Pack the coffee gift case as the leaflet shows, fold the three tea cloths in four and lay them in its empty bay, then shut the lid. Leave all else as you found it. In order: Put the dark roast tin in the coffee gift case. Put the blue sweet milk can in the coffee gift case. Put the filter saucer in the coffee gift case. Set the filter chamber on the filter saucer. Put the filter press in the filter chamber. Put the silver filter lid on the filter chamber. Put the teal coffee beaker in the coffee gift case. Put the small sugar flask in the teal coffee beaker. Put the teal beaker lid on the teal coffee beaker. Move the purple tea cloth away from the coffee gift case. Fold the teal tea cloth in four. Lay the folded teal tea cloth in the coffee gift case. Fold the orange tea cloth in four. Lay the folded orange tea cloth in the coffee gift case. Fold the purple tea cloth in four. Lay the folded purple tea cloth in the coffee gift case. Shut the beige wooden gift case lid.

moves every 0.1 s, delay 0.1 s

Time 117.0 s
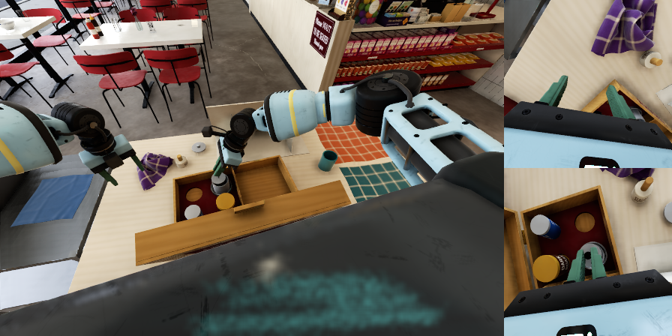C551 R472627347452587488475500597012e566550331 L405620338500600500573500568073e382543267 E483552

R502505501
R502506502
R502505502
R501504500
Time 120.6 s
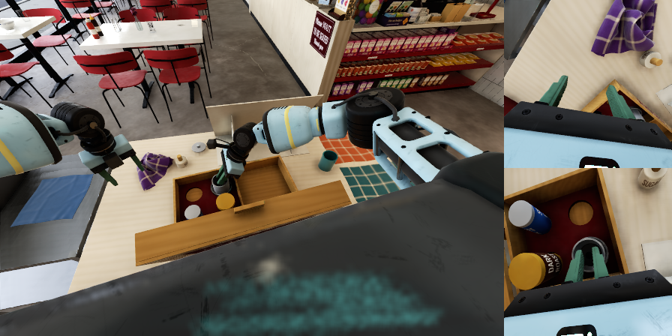C551 R474638348452587488475500597017e565556330 L405620338500600500573500568073e382543267 E483552

R501486501
R501486500
R501486500
R501489500
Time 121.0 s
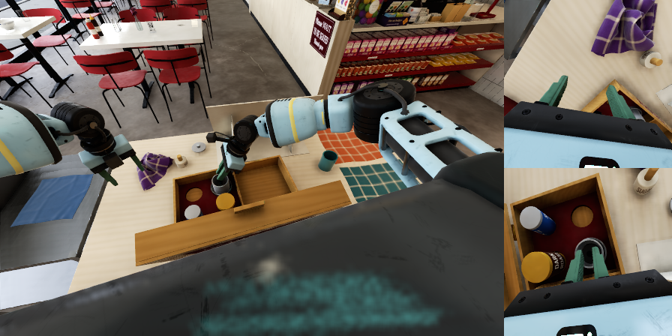C551 R474632348452587488475500597017e567553331 L405620338500600500573500568073e382543267 E483552

R501493501e500492501
R501496501e499494501
hold
hold
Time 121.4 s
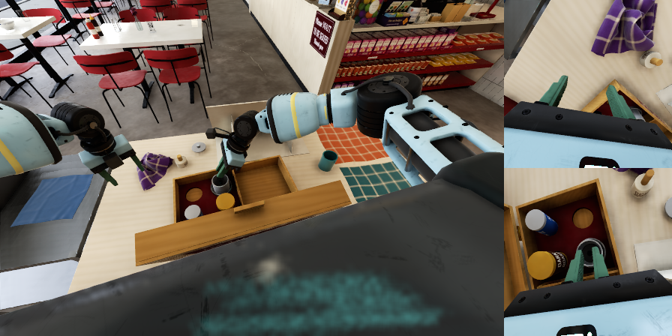C551 R474630348452587488475500597017e568551331 L405620338500600500573500568073e382543267 E483552

R506498501500500499500
R514495503500500498500
R523492506501500497500
R530489508502499496500
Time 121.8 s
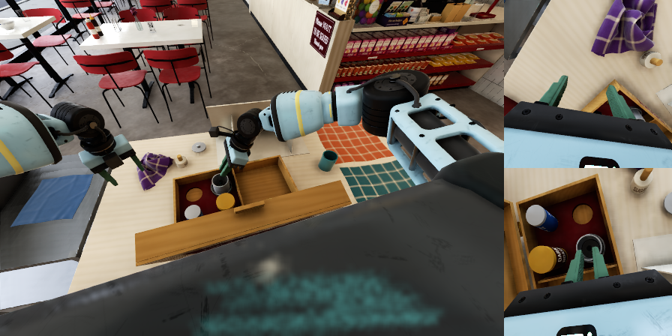C551 R480628349454588488475500597017e572549331 L405620338500600500573500568073e382543267 E483552

R537486509502499494500e524484497
R544485510501499493509e527482496
R547487511501499494500e530484494
R549491510502499494514e530488492
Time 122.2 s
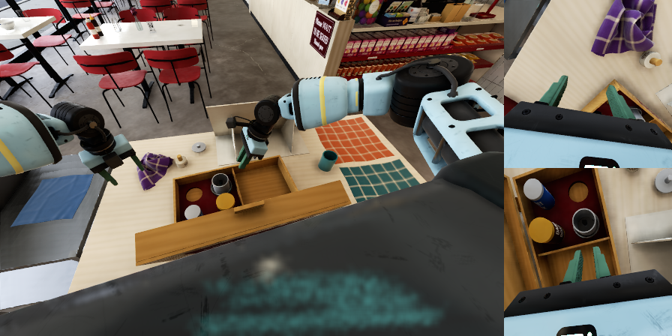C551 R501621354463592490474500596033e584542329 L405620337500600500573500568073e382543267 E483552

R550491510502499493500e530489491
R549493510502499493508e528490490
R549496509501499493500e527493489
R549492511502499493509e526492488
